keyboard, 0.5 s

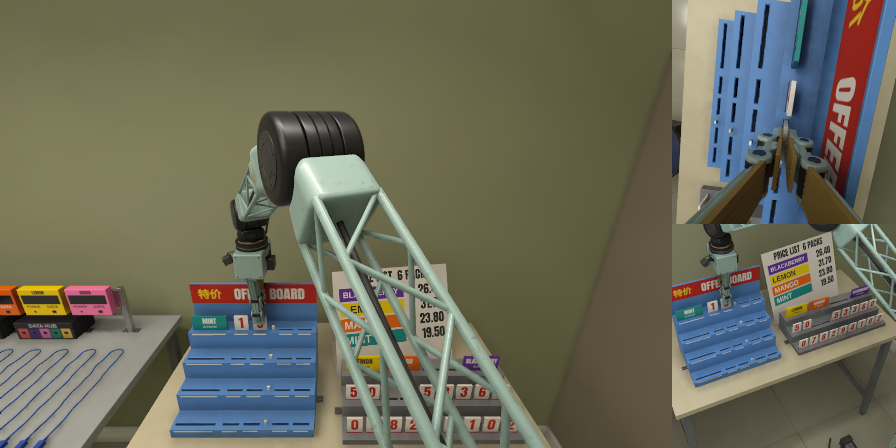R -239 597 799, 0 100 0, 0 0 100, 4. Base. Camera 858, 0 34 94, 100 0 0

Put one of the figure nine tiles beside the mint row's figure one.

> f1 z12
